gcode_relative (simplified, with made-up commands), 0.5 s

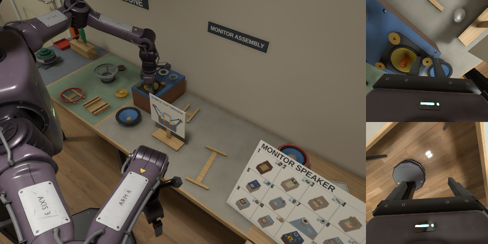R 302 -312 193, 0 0 -100, 0 -100 0, 110. L 555 312 148, 0 0 -100, -51 -86 0, 32. Base. Camera 213 -673 979, 33 62 -71, 89 -45 2

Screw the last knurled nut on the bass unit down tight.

T2 G91 G1 X0.1 Y0.6 Z-0.8 A0.0 B0.0 C61.6 S32.1
